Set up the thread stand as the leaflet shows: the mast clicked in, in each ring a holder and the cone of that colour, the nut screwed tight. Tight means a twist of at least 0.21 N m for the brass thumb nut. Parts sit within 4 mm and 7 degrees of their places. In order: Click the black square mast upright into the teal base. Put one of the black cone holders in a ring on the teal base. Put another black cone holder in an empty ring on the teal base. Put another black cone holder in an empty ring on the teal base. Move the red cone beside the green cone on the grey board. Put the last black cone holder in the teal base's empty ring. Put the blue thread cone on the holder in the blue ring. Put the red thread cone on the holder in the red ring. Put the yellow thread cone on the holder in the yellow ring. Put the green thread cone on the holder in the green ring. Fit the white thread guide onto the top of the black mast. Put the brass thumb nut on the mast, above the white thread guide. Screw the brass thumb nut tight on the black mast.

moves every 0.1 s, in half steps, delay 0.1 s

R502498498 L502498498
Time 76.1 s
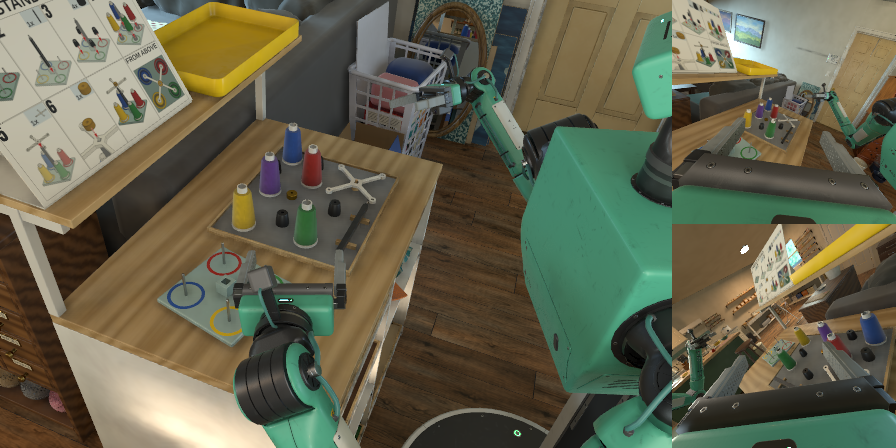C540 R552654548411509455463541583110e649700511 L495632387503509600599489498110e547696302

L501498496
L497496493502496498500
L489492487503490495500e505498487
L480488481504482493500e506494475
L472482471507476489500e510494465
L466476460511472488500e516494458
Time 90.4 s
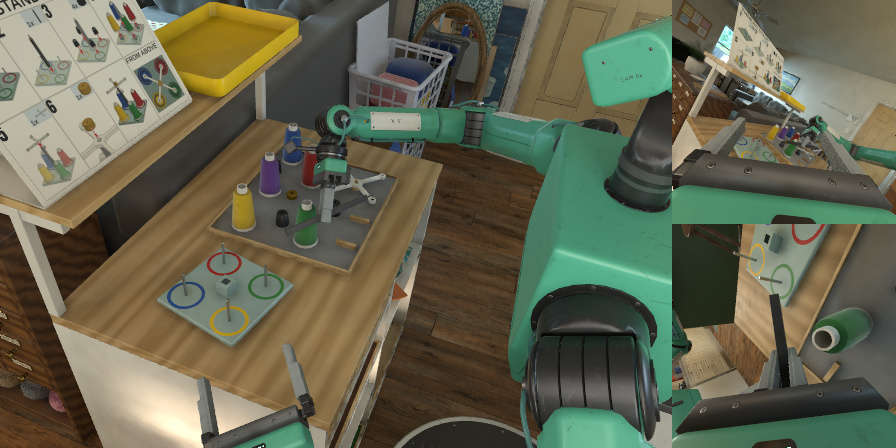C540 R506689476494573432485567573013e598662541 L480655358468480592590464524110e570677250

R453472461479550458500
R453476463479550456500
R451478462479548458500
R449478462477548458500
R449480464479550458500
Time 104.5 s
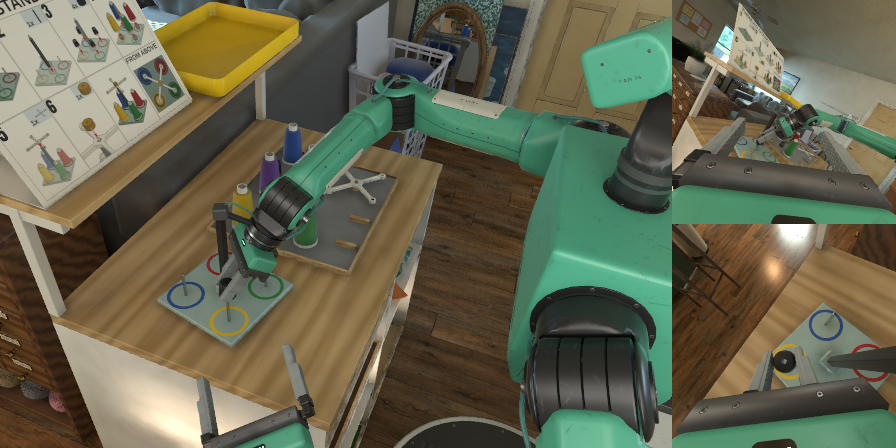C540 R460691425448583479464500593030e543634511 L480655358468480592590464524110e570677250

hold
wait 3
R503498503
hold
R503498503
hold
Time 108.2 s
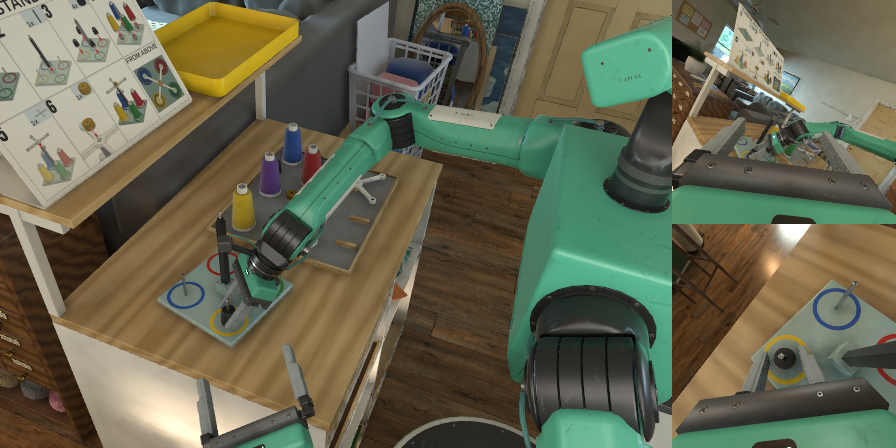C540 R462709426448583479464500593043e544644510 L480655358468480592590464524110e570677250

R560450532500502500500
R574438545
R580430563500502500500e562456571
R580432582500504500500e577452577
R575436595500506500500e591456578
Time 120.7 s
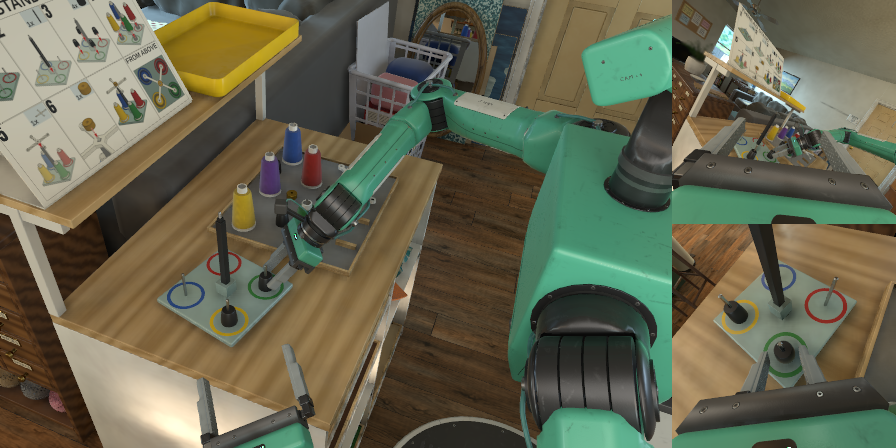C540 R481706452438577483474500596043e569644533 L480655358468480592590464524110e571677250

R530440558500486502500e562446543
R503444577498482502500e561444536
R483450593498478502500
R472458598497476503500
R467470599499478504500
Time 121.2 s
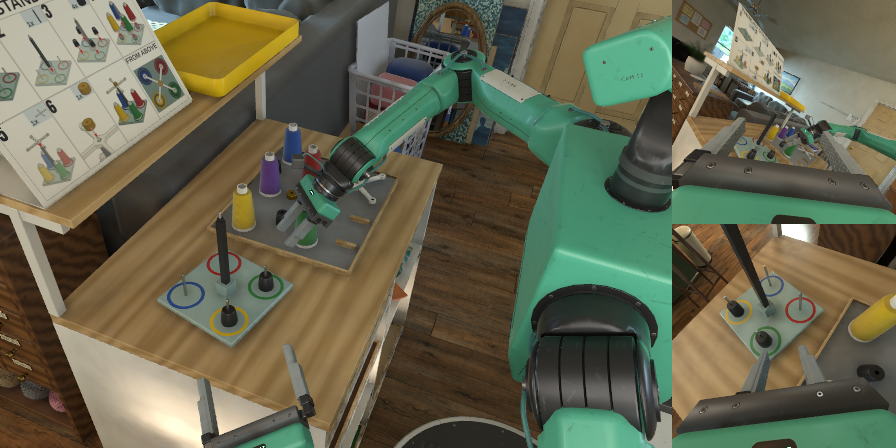C540 R486691469440576474461500592043e586630544 L480655358468480592590464524110e570677250

R471484592499480504500
R476498587500478502500
R488518581500476502500
R500536572497476503500
R510546554497482503500
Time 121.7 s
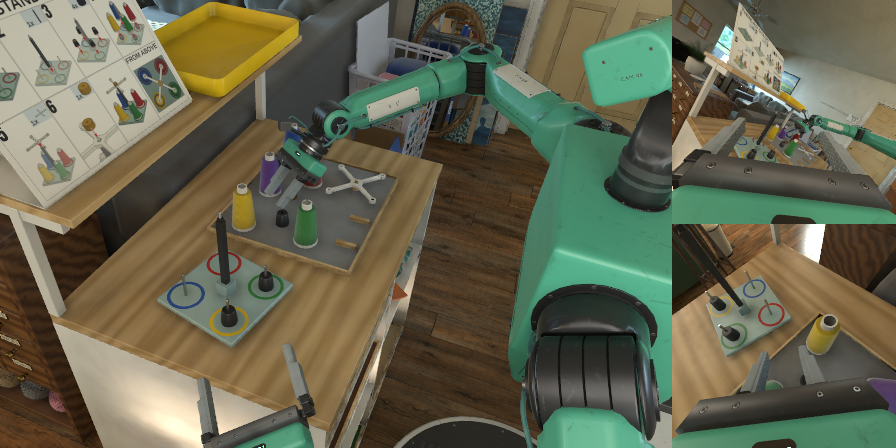C540 R479689495446574461442500582043e594629547 L480655358468480592590464524110e570677250

R513548534500486502500
R511536517
R505522505
R502510500
hold
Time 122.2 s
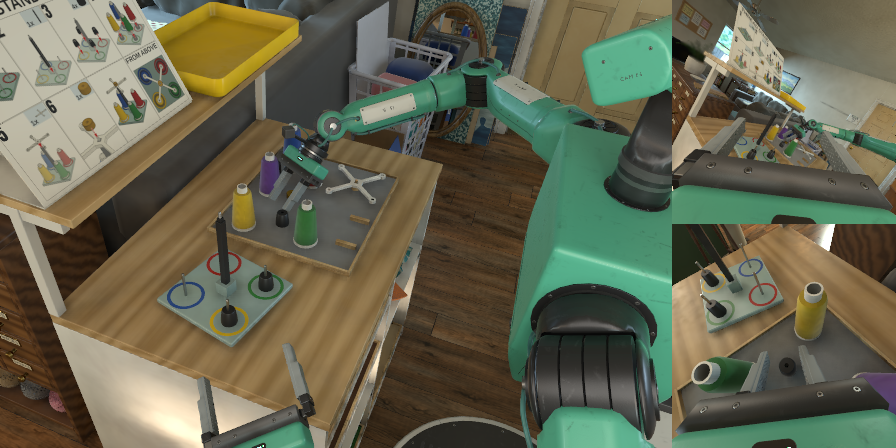C540 R481700503449573454434501575043e597637547 L480655358468480593590464524110e570677250

hold
hold
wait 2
R500498498500498502500
hold
R502498498500500500500
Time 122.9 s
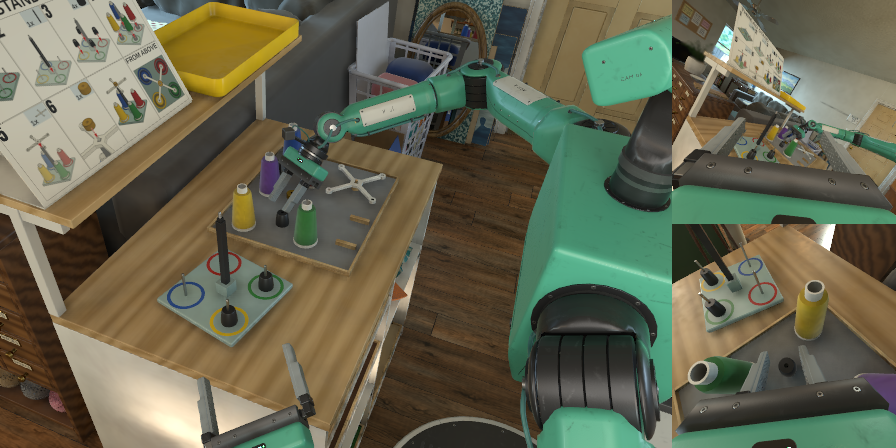C540 R480700503449573454433500574043e597637547 L480655358468480592590464524110e570677250

hold
hold
R502512498
R502526498
R502540500
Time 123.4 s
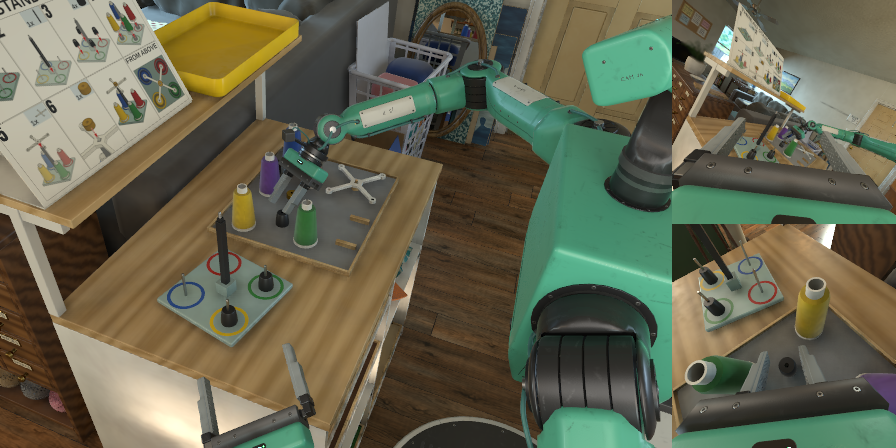C540 R481702503449573454433500575043e596637547 L480655358468480592590464524110e570677250

R502544500502500500500
R502536498
R504522499e493508496
R502508500e494500499
R502500500e496498499
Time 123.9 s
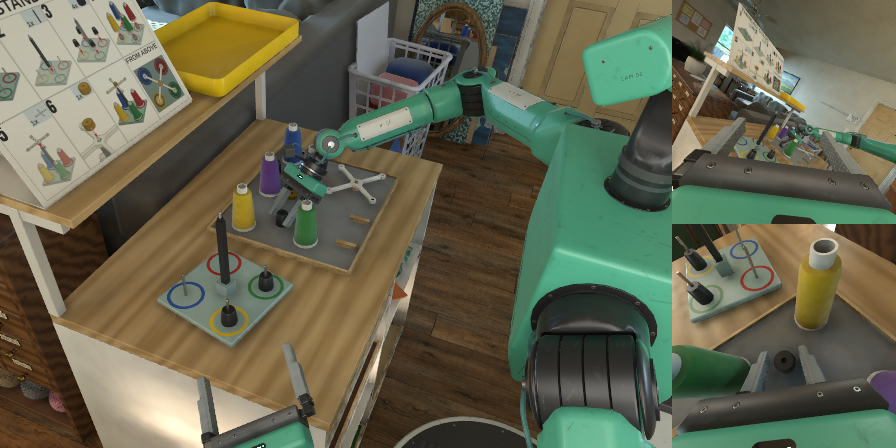C540 R481711503449573455433500575043e595642546 L480654358468480592590464524110e570677250

hold
R502498500500500500460
R502498500500500500460
R502498498500500500460
R502498498500500500490
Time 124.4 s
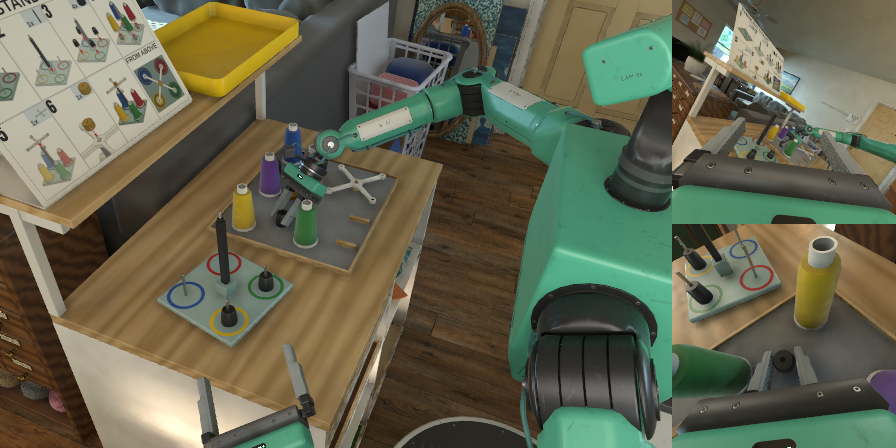C540 R481711503449573455433500575030e595641546 L480655358468480592590464524110e570677250

R502498500500500500490
R502498500500500500490
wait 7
R500484498
R499466496
R493442486500506500500
R484424472500512500500
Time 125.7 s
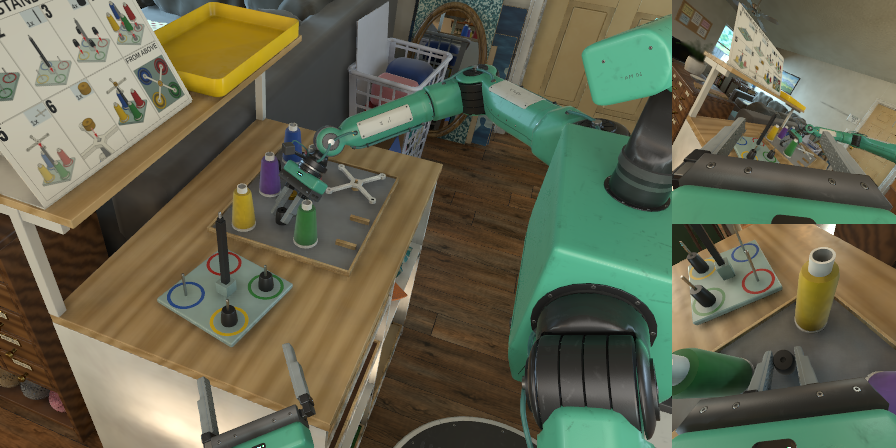C540 R480708503449573455433500575030e595640546 L480655358468480592590464524110e570677250

R471418455500518500500
R462424440500524500500
R457440435500528502500
R455458435500528502500e437456478
R450474431500530500500e427470469
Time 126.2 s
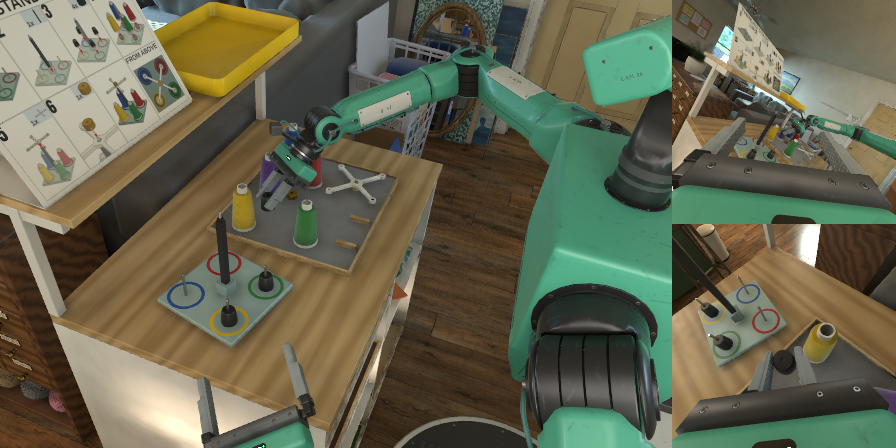C540 R472689490441573465449500586030e587628545 L480655358468480592590464524110e570677250

R444484430500532500500e421490462
R439496427500532500500e411504451
R440504429500532500500e412514443 Le496502501
R453512444500526502500e429520449
R468520462500520502500
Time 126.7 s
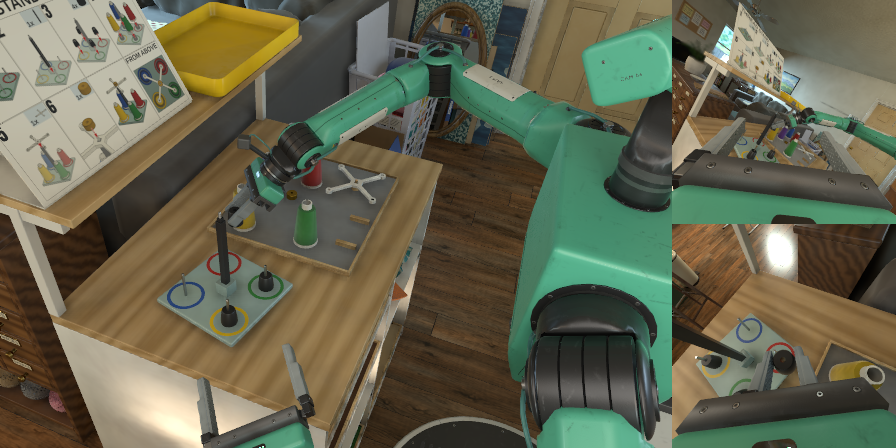C540 R456686471434573483475500597030e566625533 L480655358468480592590464524110e570677250

R486522482
R497516495498504500500
R502508500
hold
hold
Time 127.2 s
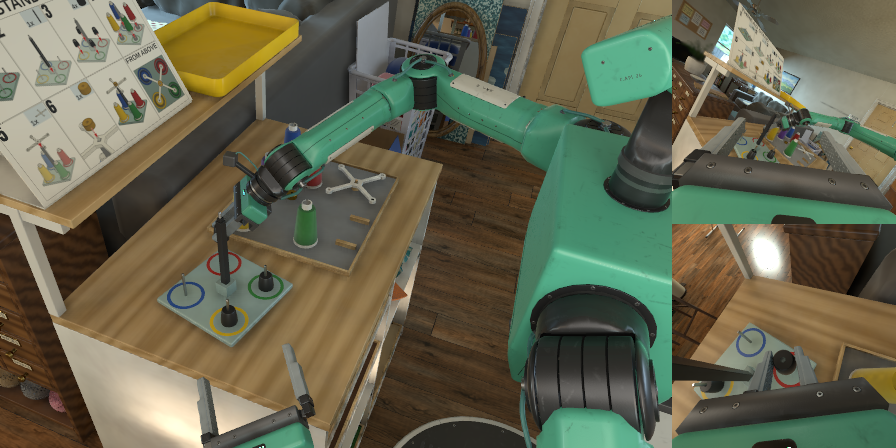C540 R451691466433573489484500599030e559629528 L480655358468480592590464524110e571677250

hold
hold
hold
R503498503
hold
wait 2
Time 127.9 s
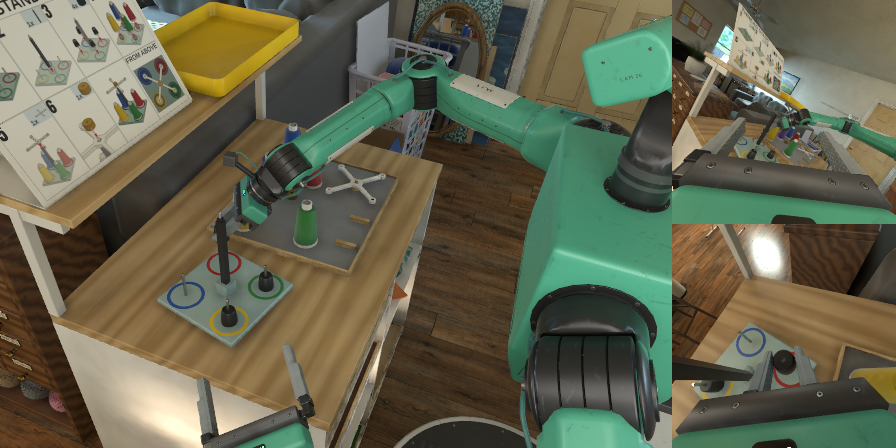C540 R451691466433573489484500599030e559629528 L480655358468480592590464524110e571677250

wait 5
R502506502
R501516504502500500500
R503524503
R504528501
R502538500
R502548500e492526490
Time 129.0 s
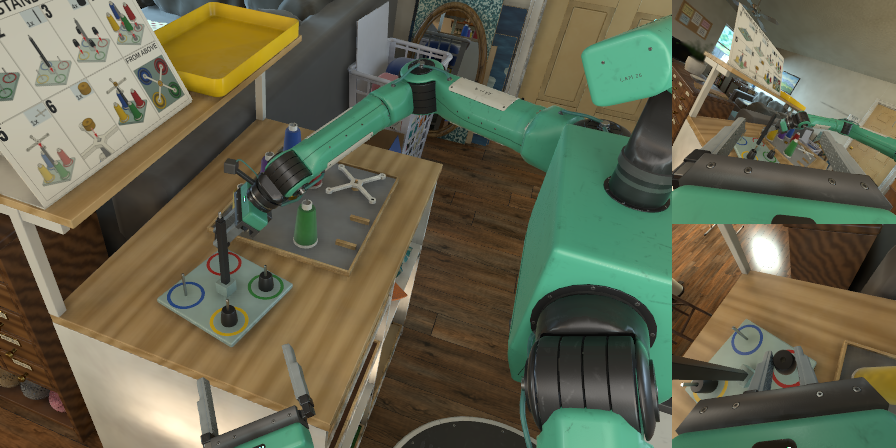C540 R451696466433573490484500599030e559632527 L480655358468480592590464524110e571677250

R502552502e497528493
R502548502e497526493
R504534501
R502518500
R502506500
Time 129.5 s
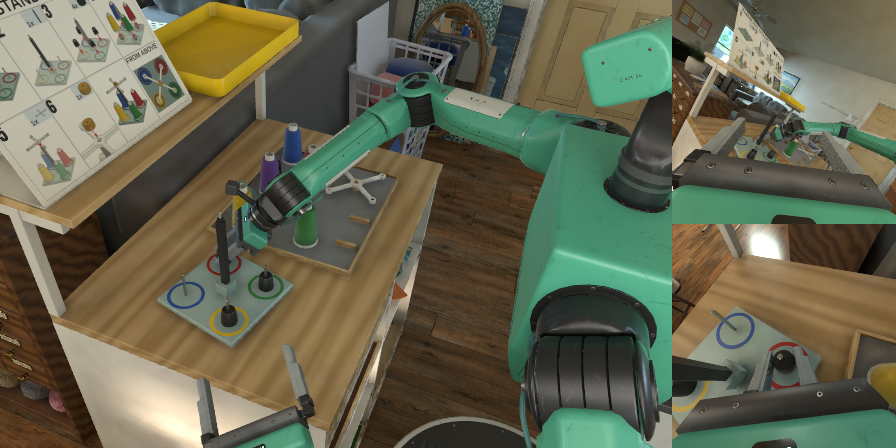C540 R451709466433573490484500599030e558639526 L480655358468480592590464524110e571677250

hold
hold
R504500501500500500513
hold
hold
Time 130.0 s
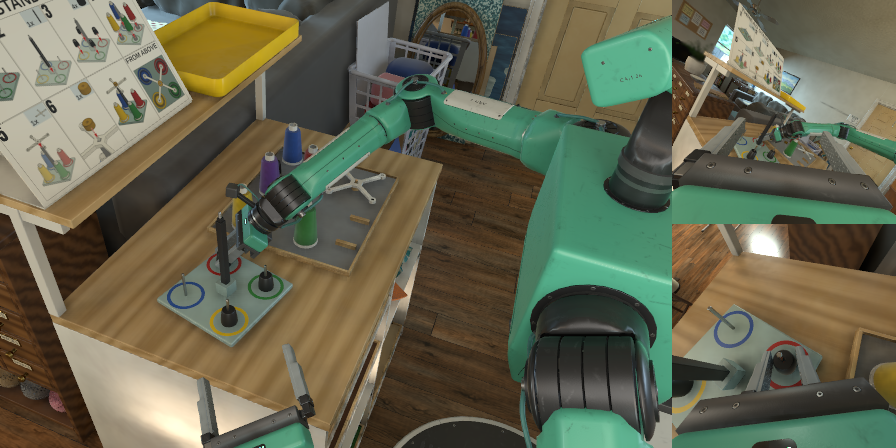C540 R451710466433573490484500599043e558640526 L480655358468480592590464524110e570677250

hold
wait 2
R512486501
R528474504
R547456511500502500500
R565442519498504500500
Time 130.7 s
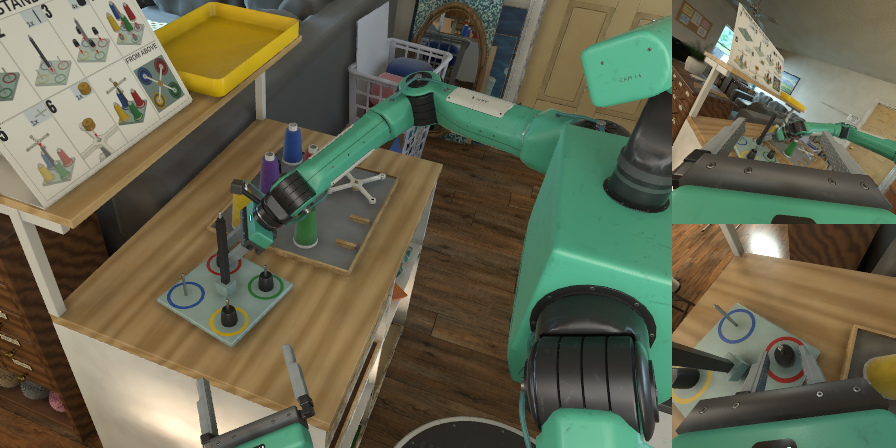C540 R455707467433573490485499599043e560639527 L480655358468480592590464524110e570677250

R578430536498510500500e561460549
R586426556500516498500e573456551
R580430580500522498500e585460552
R570442600498526498525e590470547
R560454616498528498500e591472541
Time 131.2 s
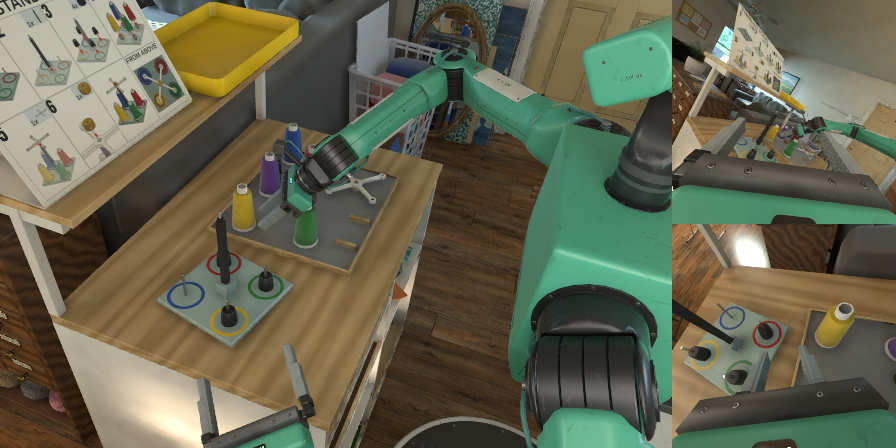C540 R475688481432573499499500600044e578629541 L480655358468480592590464524110e571677250

R552462624499528496500
R545470627499526496500
R541476628500524498500
R536482631500522498500e574490517 Le498500498
R532486630500522498500e561486510
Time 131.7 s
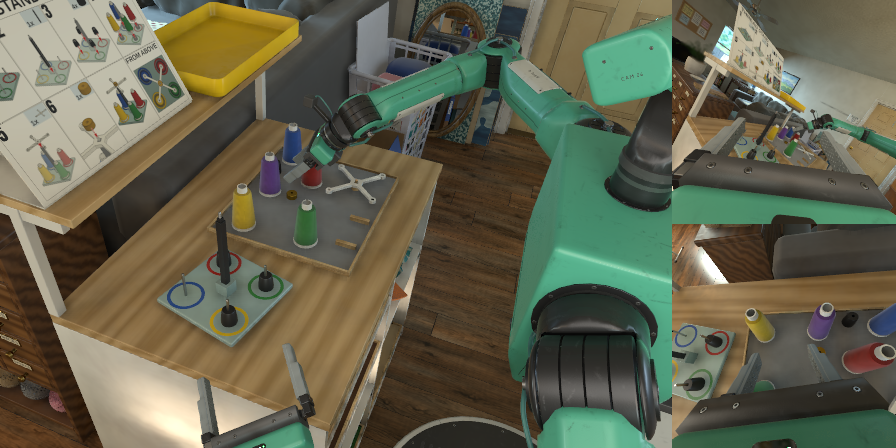C540 R488680515436575514523501597068e603625550 L480655358468480592590464524110e570677250

R530492630500522498500
R528500623500520498500
R521508599500514500500
R514512573500510500500
R509514541500508498500
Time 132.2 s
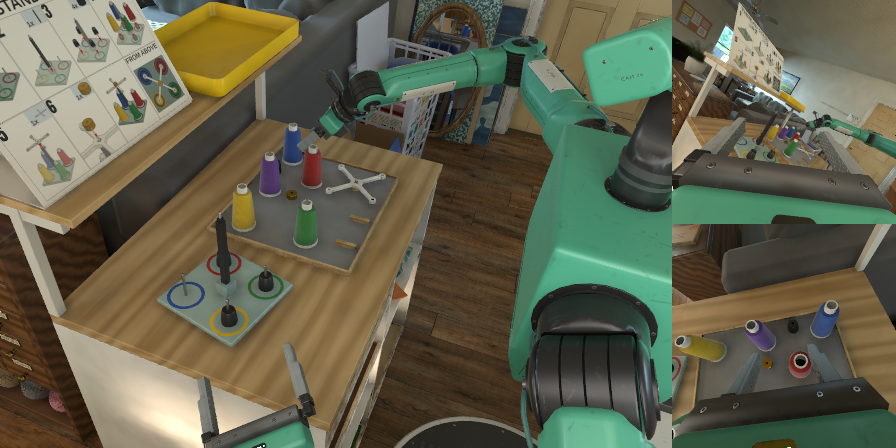C540 R495680547440576524539501592068e618624551 L480654358468480593590464524110e570677250

R506514518
hold
R502500500
hold
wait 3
R501498496
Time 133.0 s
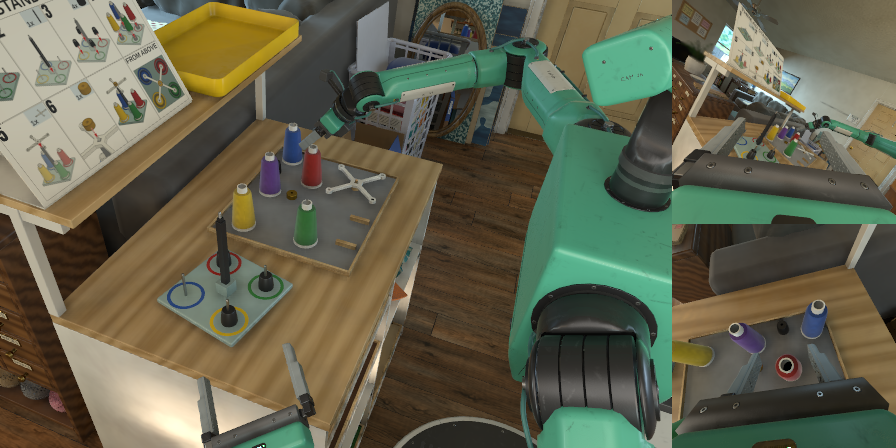C540 R496683551441577526541501591068e619625551 L480655358468480593590464524110e570677250

hold
hold
R500498498
hold
hold
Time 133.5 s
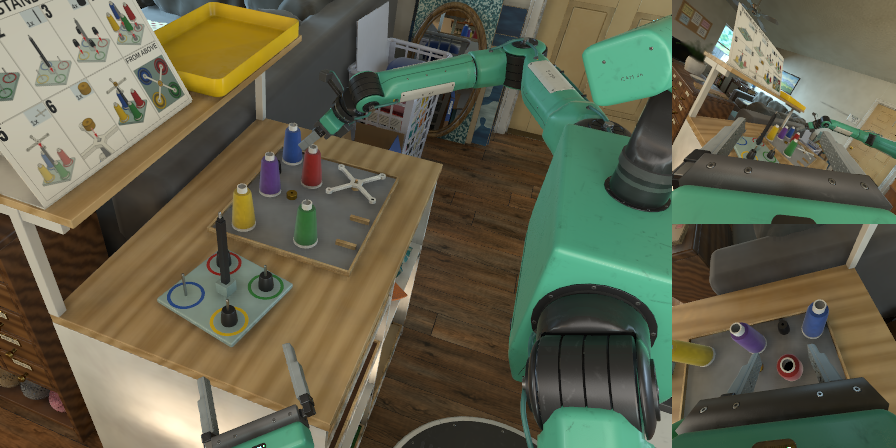C540 R496683550441577526541501591068e618625551 L480655358468480592590464524110e570677250

R502516500
R504534501502500502500e494502501
R504550501e492510498
R502556500e486514499
R502546498e486512499
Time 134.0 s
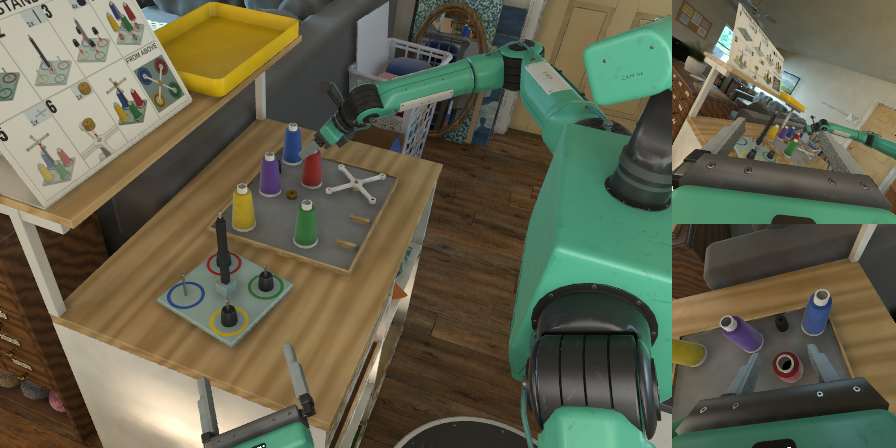C540 R496691551441576526541500591068e618626551 L480654358468480592590464524110e570677250

R502528498e494512499
R502512498
hold
hold
R500498498500500500473
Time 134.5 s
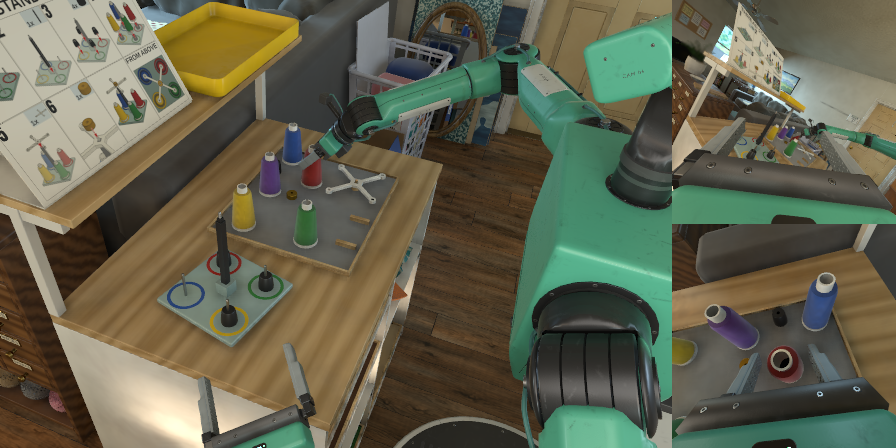C540 R496697551441576527541500591068e616628551 L480655358468480593590464524110e571677250

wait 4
R502498500500500500495
hold
hold
hold
R502486498500500500504
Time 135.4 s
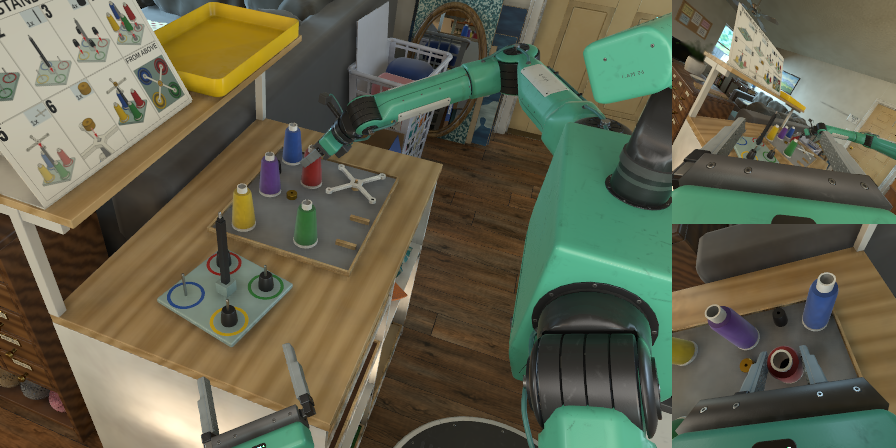C540 R496697551441576526541501591045e616628551 L480655358468480592590464524110e571677250

R501472494
R501460478500502500500
R501454457500504500500
R505458431500506500500
R510468410500508500500e474490498
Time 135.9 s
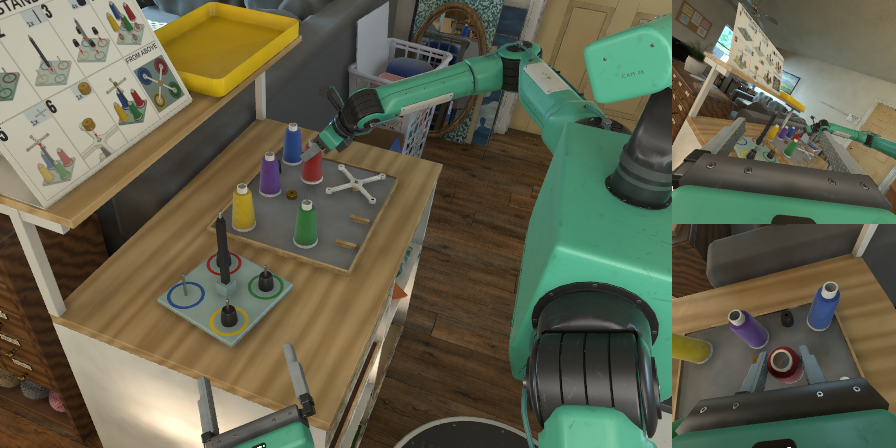C540 R496689544441576527543501590044e616627551 L480654358468480593590464524110e571677250

R516484403500510500500
R523500409500508500500
R520512429500506500500
R515518452500504500500
R510518474
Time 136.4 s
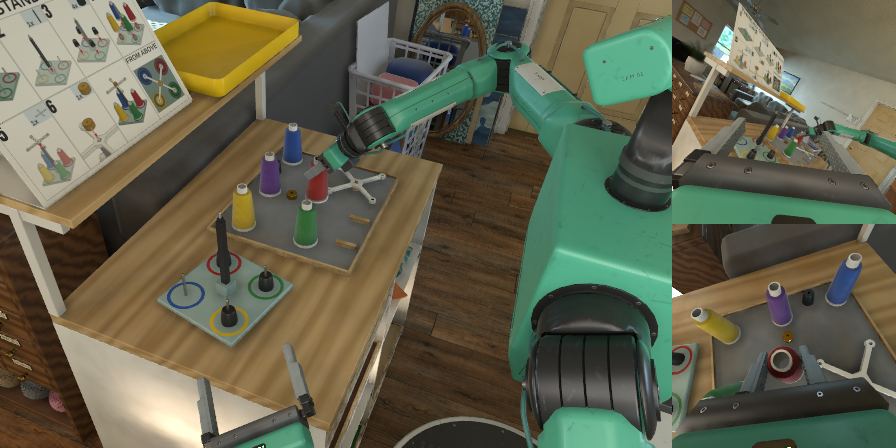C540 R500688522443576532550500587044e610627551 L480655358468480592590464524110e570677250

R507514489500502500500
R503508497
hold
hold
hold
R502504500
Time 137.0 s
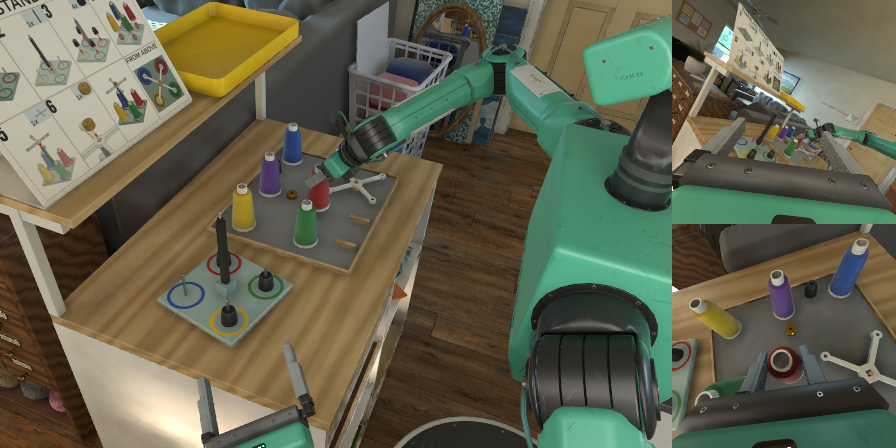C540 R501691519444576532551501586044e608629550 L480655358468480592590464524110e570677250

R500514500
R500522500
R502524500e490502498
R502520500e490500498
R502512498e494502499
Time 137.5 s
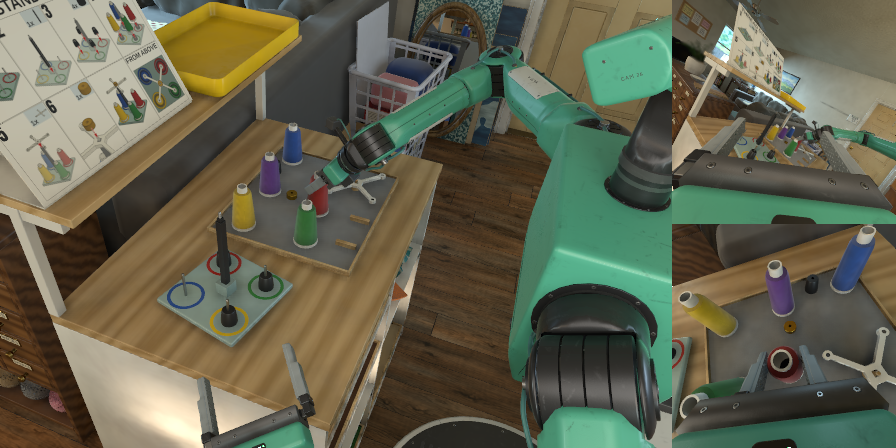C540 R501696520444576533551500586044e607630550 L480655358468480592590464524110e570677250

Re500506500
R502500500
R502500500
hold
R502500500502500500523
hold
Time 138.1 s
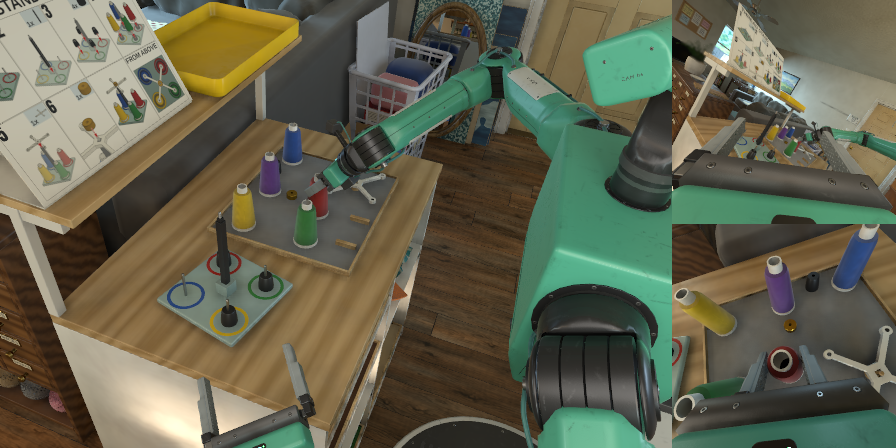C540 R501697519444576532550501586044e607631550 L480655358468480592590464524110e570677250

hold
hold
hold
hold
R491490504
R478482514
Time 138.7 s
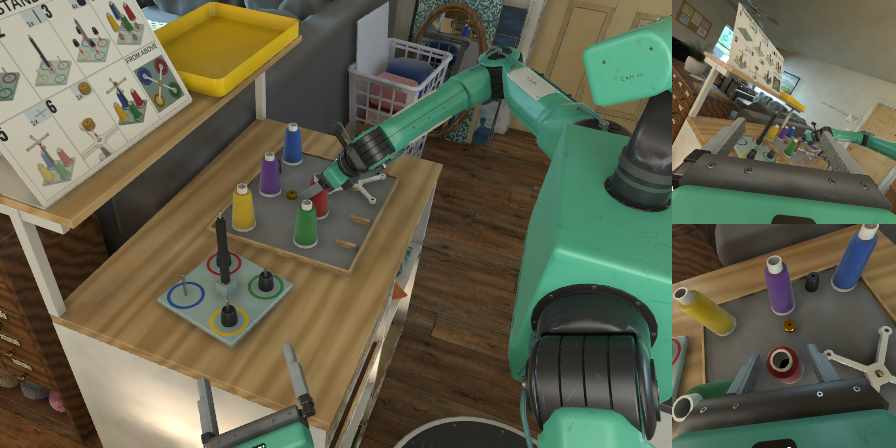C540 R500697520444576533550500586067e607631550 L480655358468480592590464524110e570677250

R462472530500498500500
R456466550500496502475
R459464573501492504500e506484501
R466470595503488505500e520482504
R468482606503486507500e520488504
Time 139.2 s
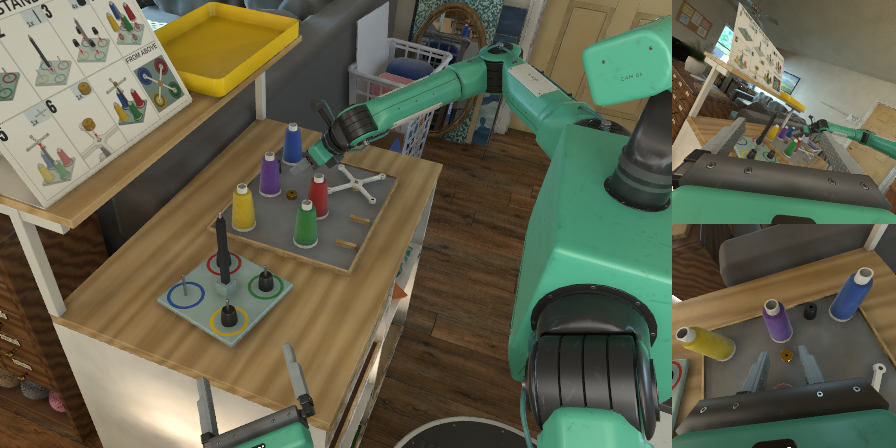C540 R490690533441575531546500589042e606628550 L480655358468480592590464524110e570677250

R464496605502484509500
R452514587502484509500
R443528569503486507500
R449536544503490505500
R464534525503494505500
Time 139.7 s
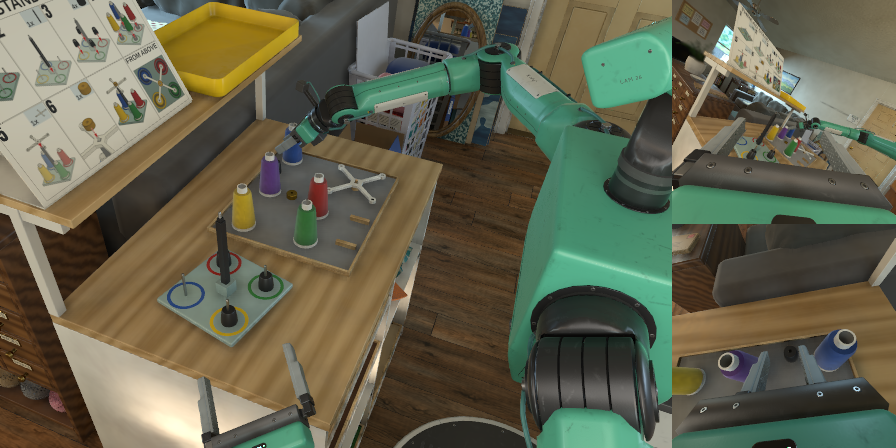C540 R477693557433570523534501594042e604628550 L480655358468480592590464524110e570677249

R481526510502496502500
R494518501e480506496
R500510498e488496497
Re492502498
R502498498
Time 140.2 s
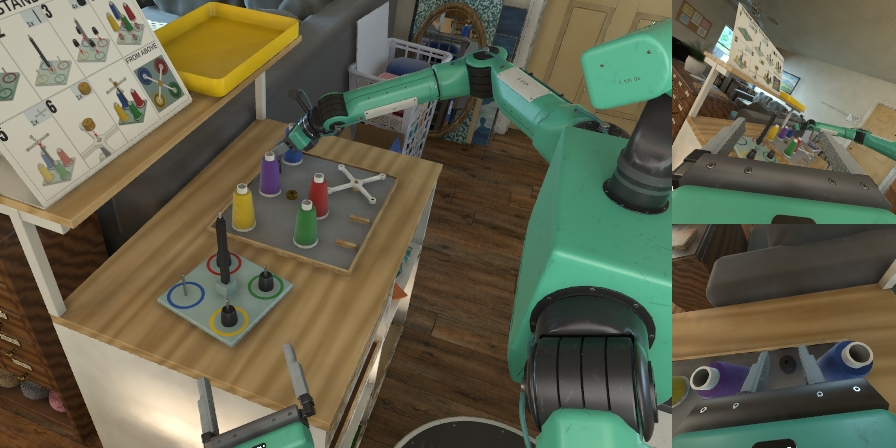C540 R473698560431569522531501595042e599630548 L480654358468480592590464524110e570678249

hold
hold
hold
R502510498
R502526498
R502542498502500500500
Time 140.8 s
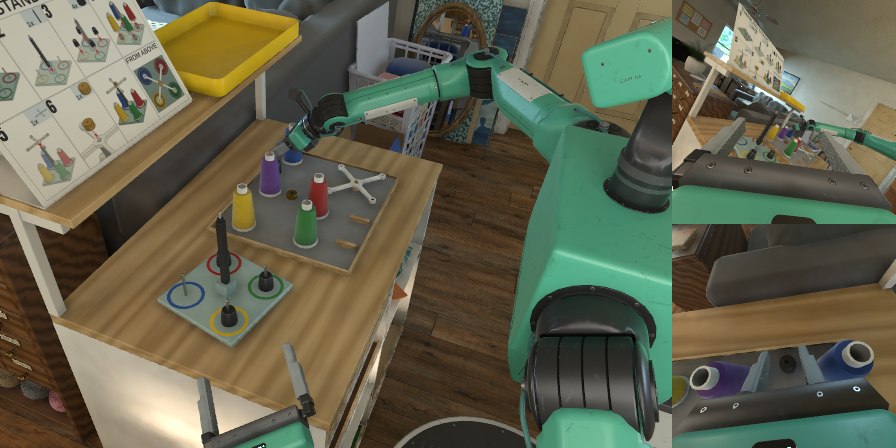C540 R473699560432569522531501595042e599631548 L480655358468480592590464524110e570677250

R504546499
R502536498
R502522500
hold
hold
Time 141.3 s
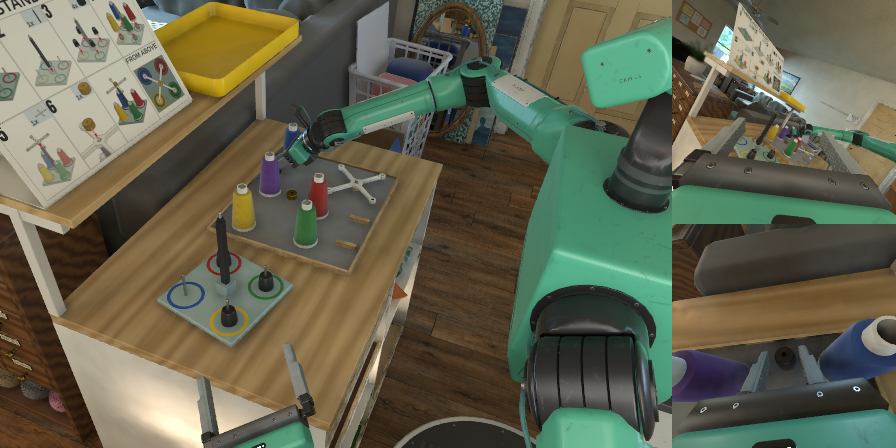C540 R473710560431569523531500595042e597636547 L480655358468480592590464524110e570677250

hold
R502498498500500500460
R502498498500500500460
R502498500500500500465
hold
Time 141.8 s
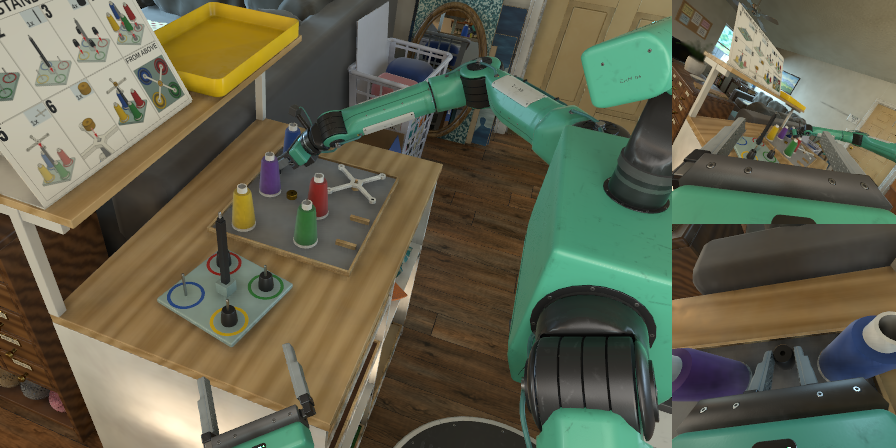C540 R474710560432569523531500595029e597636547 L480655358468480592590464524110e570677250

hold
R500498498
hold
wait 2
R502484498e500488500
R501464496e500480502
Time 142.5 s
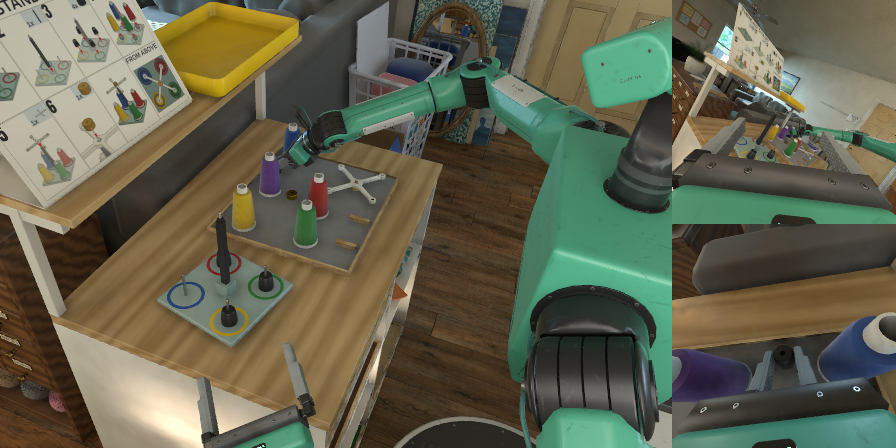C540 R473710560432569523531500595029e597636547 L480655358468480592590464524110e570677250

R496436489500506500500e503474503
R492414480500514500500e500472502
R485394466500518500500e488464499
R481390455500522500500
R474392441500524500500
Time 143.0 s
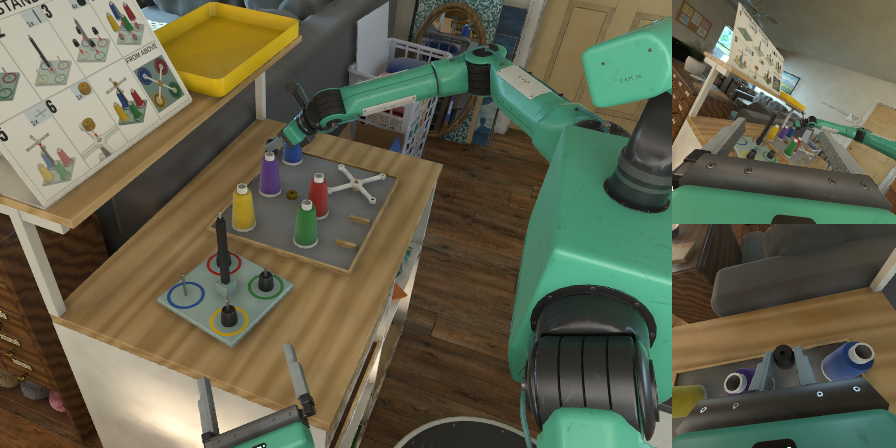C540 R471689554434569530541500591029e597629548 L480655358468480592590464524110e570678250

R471402430500526500500
R468416417500526500500
R464428406500524500500e418466465
R463444399500522500500e413470458
R463456393500520500500e407474448
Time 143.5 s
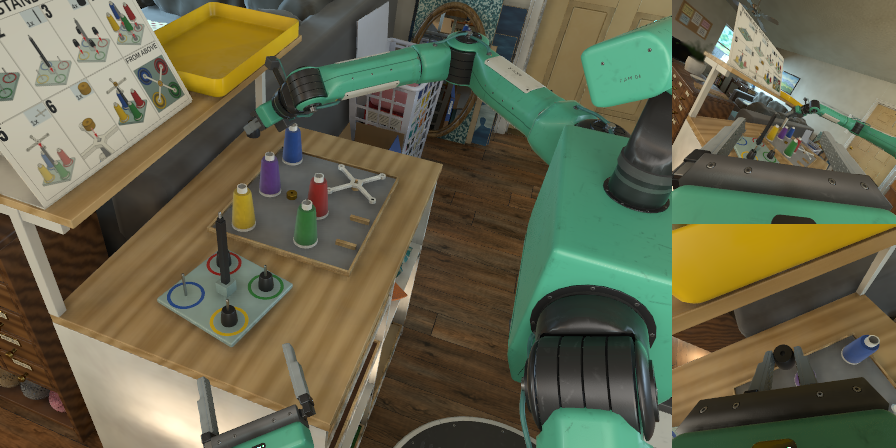C540 R462665532443569544561501579029e582620543 L480654358468480592590464524110e570677250

R462468389500520500500
R460472384500520500500
R462482387500518500500
R462488387500516500500
R462492385500516502500e412492406
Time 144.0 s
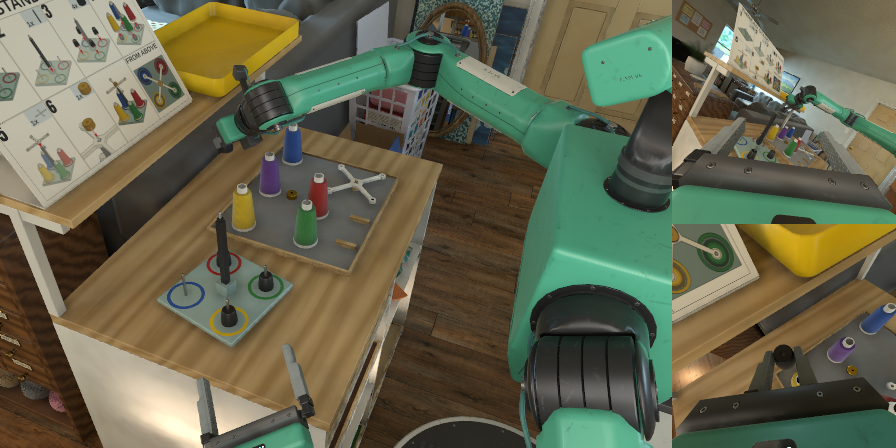C540 R450658501452570553575501566029e557615526 L480655358468480592590464524110e570677250

R463496383500516502500
R463502381500514500500
R465510383500514500500
R469520384500512502500
R472530387500510502500
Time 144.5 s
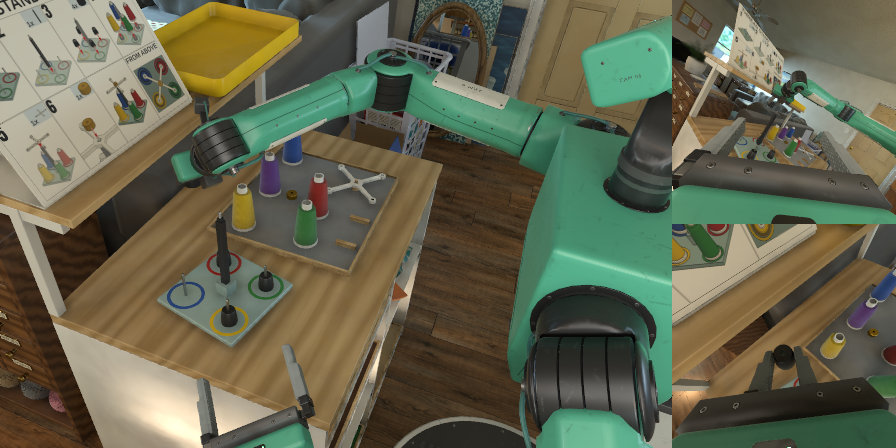C540 R439660469460570560584501555029e535616498 L480655358468480592590464524110e570677250

R482544400500506500500
R491560414500502500500
R502578435500498502500
R513590452500496502500
R516580473500494500500
